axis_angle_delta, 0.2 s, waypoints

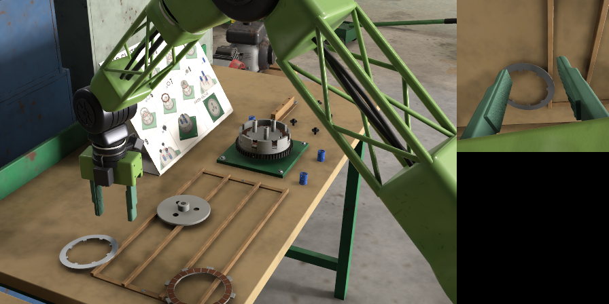R 908 201 60, 0 0 -100, -79 -62 0, 60. Base. Camera -67 646 765, 71 -53 -47, -60 -80 1

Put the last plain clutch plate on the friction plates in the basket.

position: -1.3 6.6 -1.0; rotation: -0.01 0.01 1.00 13.8
base: 0.0 0.0 0.0
